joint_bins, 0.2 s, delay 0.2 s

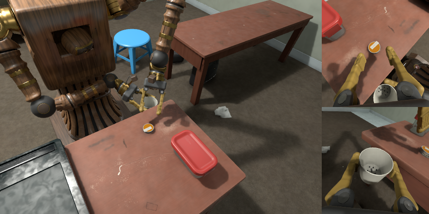R joints 32 -1 91 97 -32 64 72, 358 208 -20, 77 53 -35, 56 -83 -1, 73. L joints 130 26 13 125 -37 23 169, 463 152 67, 51 -51 -69, -57 -80 18, 54. Torso joints 19. Camera 930 -143 660, -56 41 -72, 56 83 5

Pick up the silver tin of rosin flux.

128 128 128 128 128 128 128 162 126 111 137 133 178 150 120 138 128
